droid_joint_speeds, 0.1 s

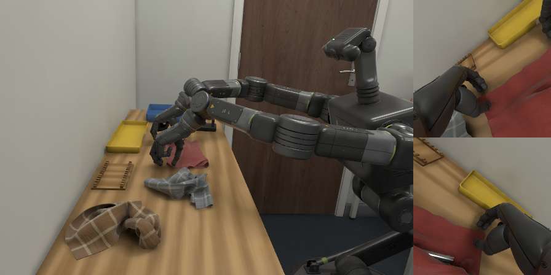R joints 116 33 -95 69 -107 61 -136, 752 -205 817, 3 4 -100, 100 -2 3, 26, tips 15 26 124, 23 67 125, 6 67 125, -10 41 66, -21 39 59. L joints 116 9 -93 62 67 -67 58, 734 0 818, 3 -4 -100, -100 2 -3, 26, tips 15 -26 125, 24 -67 125, 7 -68 125, -10 -40 66, -22 -39 60. Torso joints 99. Base. Camera 710 984 1231, -9 -94 -32, -100 8 6

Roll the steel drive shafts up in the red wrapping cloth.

[-0.03, -0.01, -0.01, -0.02, -0.01, -0.03, 0.00, 0.73, 0.000, 0.000, 0.000, 0.000, 0.000, 0.000, 0.000, 0.000, 0.000, 0.000, 0.000, 0.000, 0.000, 0.000, 0.000, -0.04, -0.01, -0.01, -0.02, -0.02, 0.03, 0.00, 0.72, 0.000, 0.000, 0.000, 0.000, 0.000, 0.000, 0.000, 0.000, 0.000, 0.000, 0.000, 0.000, 0.000, 0.000, 0.000, 0.000, 0.000, 0.000, 0.00]
